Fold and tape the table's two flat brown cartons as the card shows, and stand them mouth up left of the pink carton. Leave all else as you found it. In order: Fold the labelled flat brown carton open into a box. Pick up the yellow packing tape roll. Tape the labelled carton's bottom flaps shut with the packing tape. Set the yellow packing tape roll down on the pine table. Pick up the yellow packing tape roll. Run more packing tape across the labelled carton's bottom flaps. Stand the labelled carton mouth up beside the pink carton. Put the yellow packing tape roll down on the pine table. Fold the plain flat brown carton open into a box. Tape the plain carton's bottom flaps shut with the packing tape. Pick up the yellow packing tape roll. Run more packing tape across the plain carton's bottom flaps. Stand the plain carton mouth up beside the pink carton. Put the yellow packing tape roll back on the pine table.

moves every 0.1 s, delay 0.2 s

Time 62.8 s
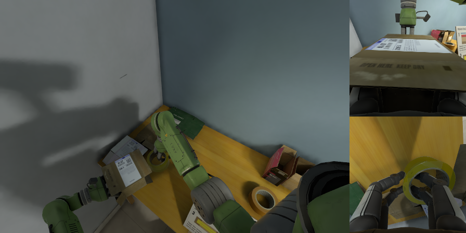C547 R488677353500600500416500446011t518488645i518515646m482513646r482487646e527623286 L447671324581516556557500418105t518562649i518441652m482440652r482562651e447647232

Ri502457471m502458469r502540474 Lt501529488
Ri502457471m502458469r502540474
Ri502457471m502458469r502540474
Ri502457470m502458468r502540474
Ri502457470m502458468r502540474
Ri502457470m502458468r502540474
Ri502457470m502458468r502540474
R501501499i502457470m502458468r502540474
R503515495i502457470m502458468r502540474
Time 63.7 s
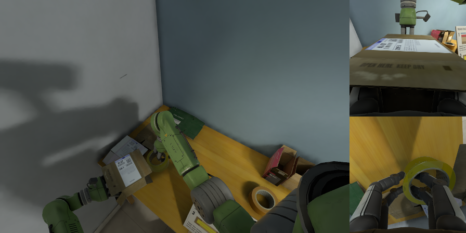C547 R488677353500600500416500446011t518488645i518515646m482513645r482487646e526623286 L447671324581516556557500418106t518562649i518441652m482440652r482562651e447647232

R505529491i502457470m502458468r502540474
R497523488i502457470m502458468r502540474
R486507487i502457470m502458468r502540474 L500499499
R487492490i502457470m502458468r502540474
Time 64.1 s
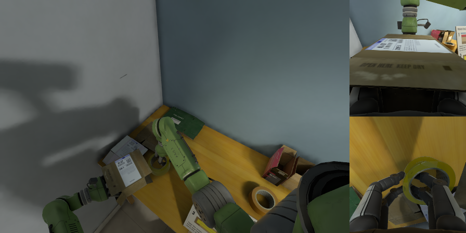C547 R489685350500600500416500446011t518488645i518515646m482513645r482487646e528626284 L447671324581516556557500418106t518562649i518441652m482440652r482562651e447646232

R494483494i502457470m502458468r502540474
R496480496i502457470m502458468r502540474
R494483495i502457470m502458468r502540474
R492486494i502457470m502458468r502540474
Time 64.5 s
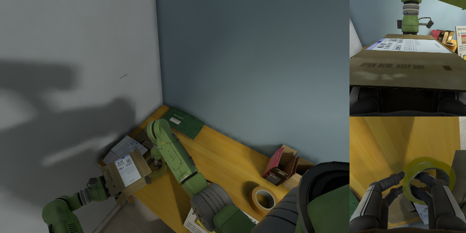C547 R484681347500600501416500446011t518488645i518515646m482513645r482487646e527627283 L446671324581516556557500418106t518562649i518441652m482440652r482562651e447647233

R490488493i502457470m502458468r502540474 Lt501529487
R492490494i502457470m502458468r502540474
R497490497i502457470m502458468r502540474
R510486503i502457470m502458468r502540474
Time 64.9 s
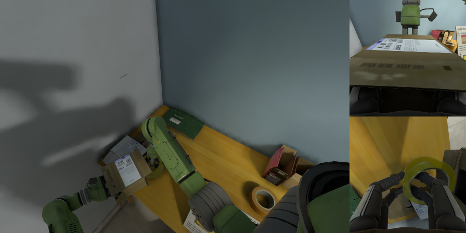C547 R480676345500600501416500446011t518488645i518515646m482513645r482487646e525625283 L446671324581516556557500418105t518562649i518441652m482440652r482562651e447646232

R523479510i502457470m502458468r502540474
R525470511i502457470m502458468r502540474
R521462507i502457470m502458468r502540474
R514454502i502457470m502458468r502540474e502471503 Le500501500
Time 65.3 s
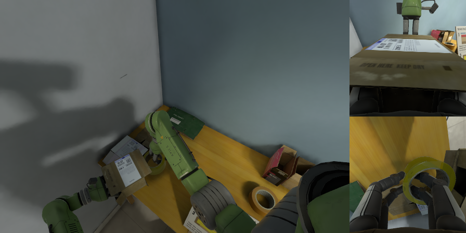C547 R486669347500600501416500446011t518488645i518515646m482513645r482487646e526622283 L446671324581516556557500418105t518562649i518441652m482440652r482562651e447646233

R507451496i502457470m502458468r502540474
R497466489i502457470m502458468r502540474
R489488484i502457470m502458468r502540474 Lt500530487
R491506486i502457470m502458468r502540474
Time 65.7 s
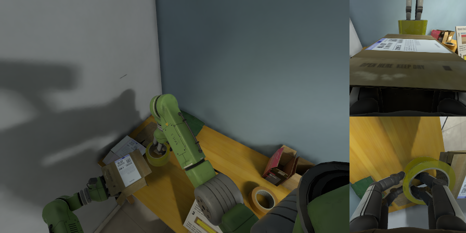C547 R490649347499600501416500446011t518488646i518515646m482513645r482487646e528610283 L446671324581516556557500418105t518562649i518441652m482440652r482562651e447647233

R496515490i502457470m502458468r502540474
R497517492i502457470m502458468r502540474
R496515492i502457470m502458468r502540474
R494513490i502457470m502458468r502540474
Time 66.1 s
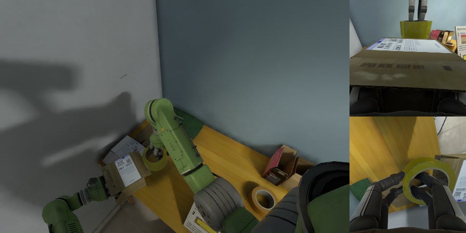C547 R487654342500600500416500446011t518488646i518515646m482513645r482487646e528614280 L446671324581516556557500418106t518562649i518441652m482440652r482562651e447647233

R493512489i502457470m502458468r502540474
R499516493i502457470m502458468r502540474
R506521498i502457470m502458468r502540474
R506519498i502457470m502458468r502540474
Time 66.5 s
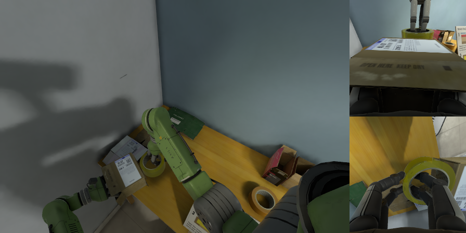C547 R484660339500600500416500446011t518488646i518515646m482513645r482487646e528617279 L446671324581516556557500418106t518562649i518441652m482440652r482562651e447647233

R502513495i502457470m502458468r502540474
R498506492i502457470m502458468r502540474
R495501491i502457470m502458468r502540474
R495499494i502457469m502458468r502540474
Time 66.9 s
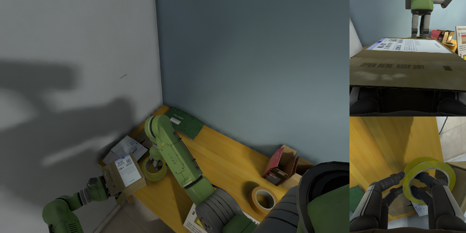C547 R486668338500600500416500446011t518488646i518515646m482513645r482487646e529622277 L446671324581516556557500418106t518562649i518441652m482440652r482562651e447647232

Ri502457470m502458468r502540474 Lt501530487
Ri502458470m502458469r502540474
Ri502458470m502458469r502540474
Ri502458470m502458469r502540474
